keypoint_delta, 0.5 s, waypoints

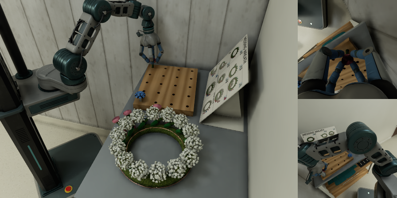R 6 711 1186, 11 98 -14, 99 -12 -6, 31, tips 0 -25 156, 25 0 157, 0 24 157, -25 0 157. Base. Camera 796, -1 65 76, 100 2 0

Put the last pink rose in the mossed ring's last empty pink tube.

R510450480514498500486502500t500515494i479500489m500477488r521500490 B500500500
